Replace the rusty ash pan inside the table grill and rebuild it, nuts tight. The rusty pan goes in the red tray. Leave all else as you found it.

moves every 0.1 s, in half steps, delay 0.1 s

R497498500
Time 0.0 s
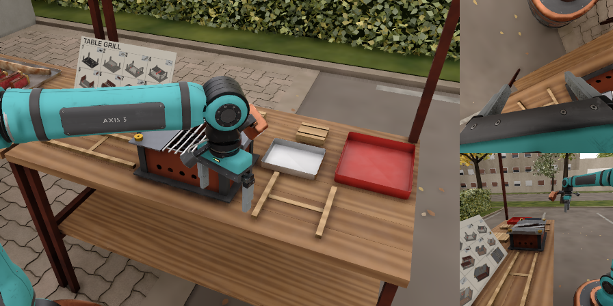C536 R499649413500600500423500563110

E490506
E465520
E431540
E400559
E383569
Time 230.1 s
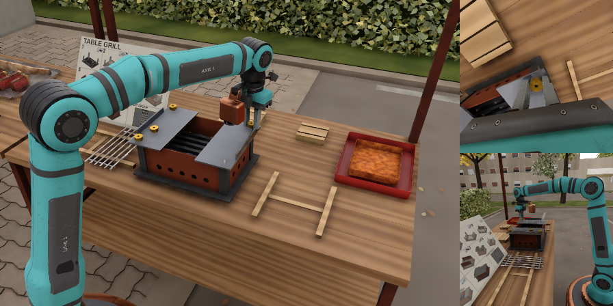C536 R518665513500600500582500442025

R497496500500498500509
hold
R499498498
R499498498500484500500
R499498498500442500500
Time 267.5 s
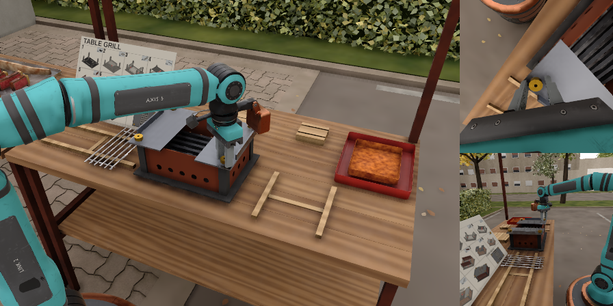C536 R498665467500600500433500574034

R499496499500352500500
R499496498500352500500
R499498498500350500500
R498498498500350500500
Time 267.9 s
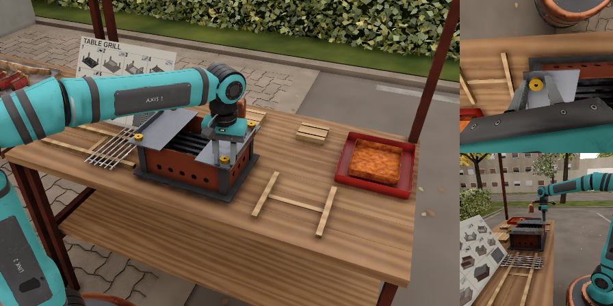C536 R498665467500600500400500502034

R498498498500350500500
R498498500500364500500
R498498499500406500500
R498498499500450500466
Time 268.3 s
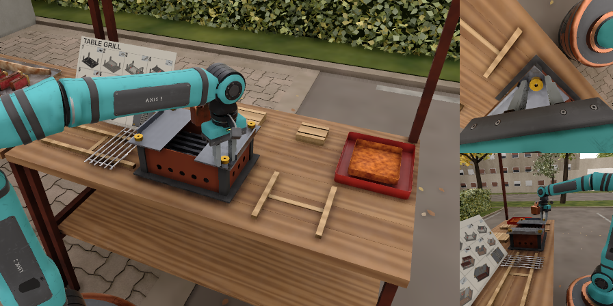C536 R498665467500600500426500433034

hold
hold
hold
R499498499500514500500
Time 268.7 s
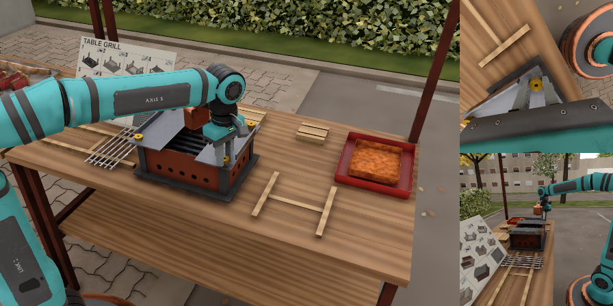C536 R498665467500600500431500428024

R499498499500554500500
R499498499500598500500
R499498499500630500500
R498498499500644500500
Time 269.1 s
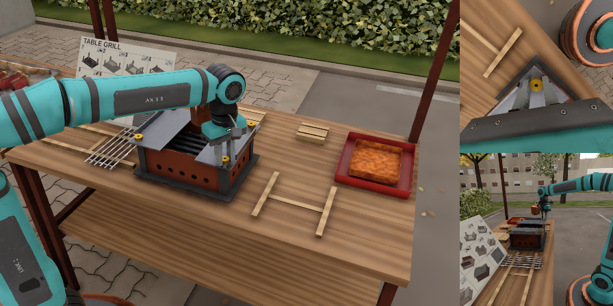C536 R498665467500600500408500461024

R498498499500648500500
R498498500500648500500
R498498500500648500500
R498498498500648500500
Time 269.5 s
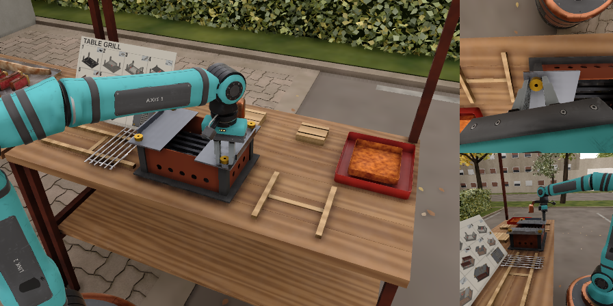C536 R498665467500600500408500539024

R497498499502650499500
R497498499500650500500
R497498500500650500500
R497498501500648500500
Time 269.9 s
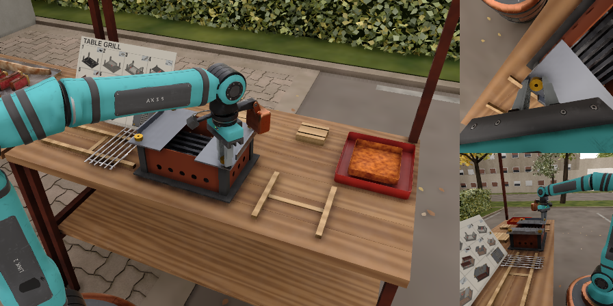C536 R498665467500600500466500594024

R498498499500648500500
R498498500500648500500
R496498500500650500500
R496498501500650500500
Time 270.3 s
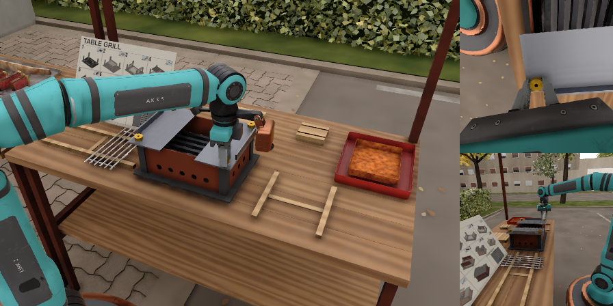C536 R498665467500600500545500589024

R498498501500650500500
R497498500500648500500
R497498500500648500500
R497498501500648500500
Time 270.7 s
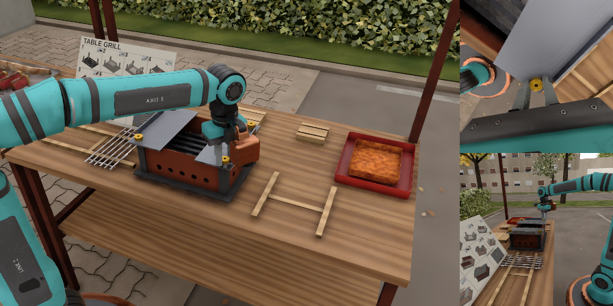C536 R498665467500600500596500529024

R498498501500650500500
R498498502500650500500
R498498502500640500500
R498498501500600500500
